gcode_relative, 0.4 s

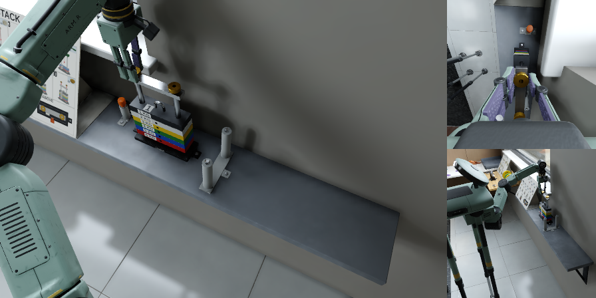R 771 196 263, 0 0 -100, 99 -11 0, 27. Base. Camera 262 -176 806, 54 15 -83, 30 -95 2

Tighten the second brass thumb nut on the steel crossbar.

G91 G1 X0.3 Y-0.4 Z-0.2 A0.1 B0.2 C-51.6 S21.5
